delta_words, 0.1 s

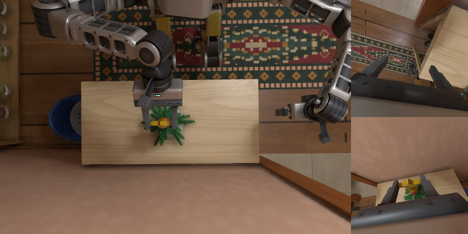R -55 693 -8, 1 67 -74, -100 0 -2, 56. L 379 914 29, 0 100 0, -100 0 -7, 110. Camera 1836, -3 100 1, 100 3 0

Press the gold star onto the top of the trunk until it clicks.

R right 1 down 2 tipaway 0 close 10 L right 0
